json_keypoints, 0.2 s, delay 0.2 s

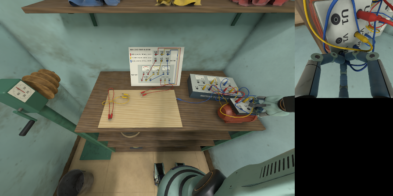R 321 -395 1071, 44 -33 -83, 65 -51 55, 5, tips 0 -6 129, 12 4 133, -12 6 134. Base. Camera 47 209 1521, 60 -1 -80, -1 -100 0
{"arm": {"points": [267.7, -354.7, 1170.8, 312.4, -388.3, 1063.9, 328.9, -401.3, 1077.9], "thumb": [0.0, -5.9, 128.9], "index": [12.2, 4.3, 133.5], "middle": [-11.6, 5.7, 133.8]}, "base": [0.0, 0.0, 0.000]}

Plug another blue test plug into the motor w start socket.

{"arm": {"points": [267.9, -354.7, 1168.0, 313.8, -389.3, 1062.0, 327.8, -400.4, 1073.9], "thumb": [0.0, -12.9, 130.9], "index": [9.1, 5.2, 129.6], "middle": [-9.6, 5.6, 129.8]}, "base": [0.1, -0.1, 0.000]}
